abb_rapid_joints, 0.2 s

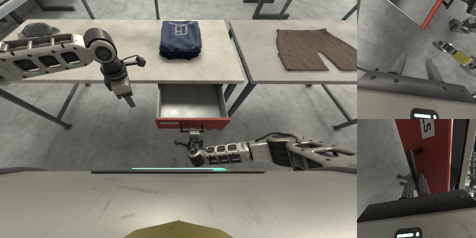R joints 30 22 -105 85 -29 -73 25, 363 -76 701, 79 -1 -61, 61 0 79, 14. L joints 78 50 -90 112 79 -85 -7, 402 191 951, 0 0 -100, -94 -35 0, 50. Torso joints 483. Base. Head 0 62. Camera 106 0 1336, 47 0 -88, 0 -100 0
T_ROB_R: MoveAbsJ [30.1,21.9,-104.7,85.5,-28.5,-72.8,24.9], vmax, fine, tool0;
T_ROB_R: g_MoveTo 13.9;
T_ROB_L: MoveAbsJ [77.6,49.8,-89.7,112.1,79.1,-84.5,-6.8], vmax, fine, tool0;
T_ROB_L: g_MoveTo 50.4;
Set_torso [482.6];
Set_base [0.0,0.0,0.0];
Set_head [-0.1,62.0];

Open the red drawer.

T_ROB_R: MoveAbsJ [29.5,22.4,-105.1,87.0,-28.5,-74.0,24.6], vmax, fine, tool0;
T_ROB_R: g_MoveTo 0.2;
T_ROB_L: MoveAbsJ [77.6,49.9,-89.7,112.4,79.0,-84.5,-6.6], vmax, fine, tool0;
Set_base [-14.0,0.0,0.0];
